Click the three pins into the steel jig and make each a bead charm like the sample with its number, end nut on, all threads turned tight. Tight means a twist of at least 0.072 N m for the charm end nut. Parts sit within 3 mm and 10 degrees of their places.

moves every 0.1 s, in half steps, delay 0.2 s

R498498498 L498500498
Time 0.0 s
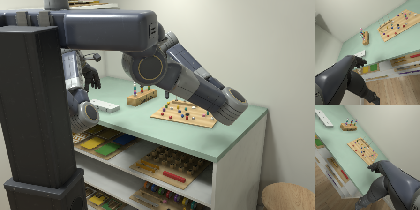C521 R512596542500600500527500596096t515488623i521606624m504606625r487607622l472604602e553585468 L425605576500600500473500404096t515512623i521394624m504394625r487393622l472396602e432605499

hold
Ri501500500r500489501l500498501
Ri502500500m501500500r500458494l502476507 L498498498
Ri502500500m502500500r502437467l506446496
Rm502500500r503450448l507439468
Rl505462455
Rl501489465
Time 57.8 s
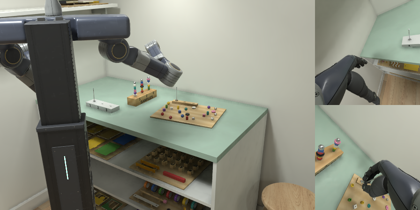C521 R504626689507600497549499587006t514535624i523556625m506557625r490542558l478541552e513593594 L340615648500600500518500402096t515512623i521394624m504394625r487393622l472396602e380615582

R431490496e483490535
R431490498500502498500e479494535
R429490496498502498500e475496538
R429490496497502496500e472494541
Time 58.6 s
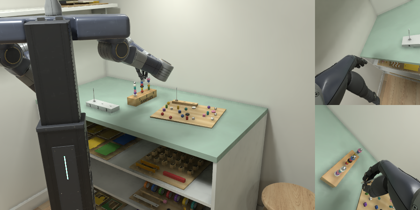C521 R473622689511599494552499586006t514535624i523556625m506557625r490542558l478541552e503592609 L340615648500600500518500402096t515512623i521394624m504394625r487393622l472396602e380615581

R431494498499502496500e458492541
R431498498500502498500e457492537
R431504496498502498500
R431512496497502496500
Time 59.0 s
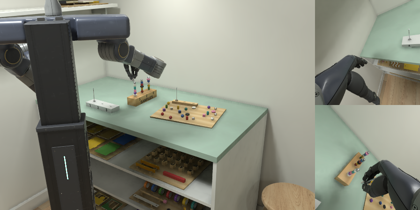C521 R458622689514599493553499585006t514535624i523556625m506557625r490542558l478541552e495590617 L340615648500600500518500402096t515512623i521394624m504394625r487393622l472396602e380615582

R433520496
R435526496500502498500
R439530497498502498500
R441532497497502496500e450500520
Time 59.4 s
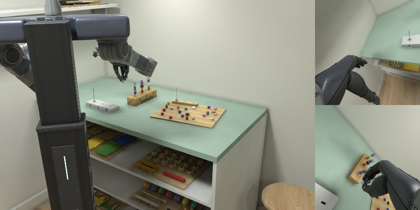C521 R443625688515598491554499584006t514535624i523556625m506557625r490542558l478541552e484590624 L340615648500600500518500402096t515512623i521394624m504394625r487393622l472396602e380615581

R441534497e448500518
R441536497500502498500e445506512
R443536496500502498500e443504510
R443536496500502498500e441502511
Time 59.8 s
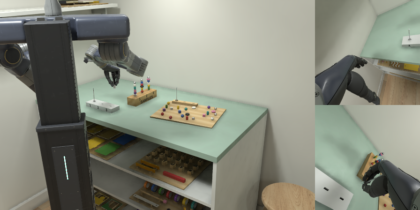C521 R430633688517598489556499583006t514535624i523556625m506557625r490542558l478541552e473591628 L340615648500600500518500402096t515512623i521394624m504394625r487393622l472396602e380615581

R443538496498502498500
R445538496498502498500
R455536497500502498500
R467534497
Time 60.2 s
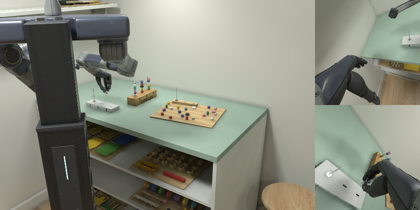C521 R417642688519597487557500582006t514535624i523556625m506557625r490542558l478541552e460592629 L340615648500600500518500402096t515512623i521394624m504394625r487393622l472396602e380615581

R480530499500500498500
R491524497
R498512498
hold
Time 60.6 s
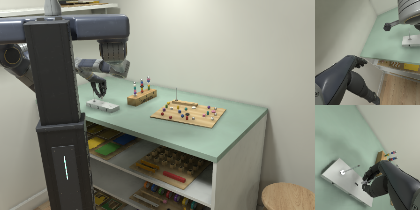C521 R410649687521597486558499582006t514535624i523556625m506557625r490542558l478541552e451593629 L340615648500600500518500402096t515512623i521394624m504394625r487393622l472396602e380615581

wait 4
R502498498
hold
hold
hold
R501508496502498502500
R501516496503494504500
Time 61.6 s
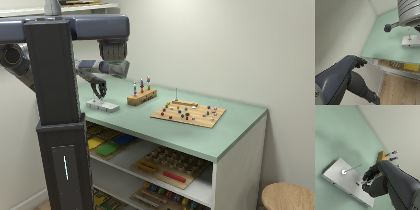C521 R410650688521597487558499582006t514535624i523556625m506557625r490542558l478541552e450594628 L340615648500600500518500402096t515512623i521394624m504394625r487393622l472396602e380615581

R502518498
R500516500i500496499
R500512498
R500510498
